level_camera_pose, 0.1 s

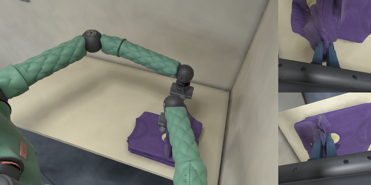R 172 960 681, 4 100 -1, -94 4 34, 9. L 244 959 882, 3 100 -1, -94 4 34, 10. Base. Camera 1192, 2 71 71, 100 -3 0
R543740420504600499406504534009 L561740471503600499406504534010 B500500500

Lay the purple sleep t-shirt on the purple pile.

R540743421504600499406505534006 L558742472504600499406504534006
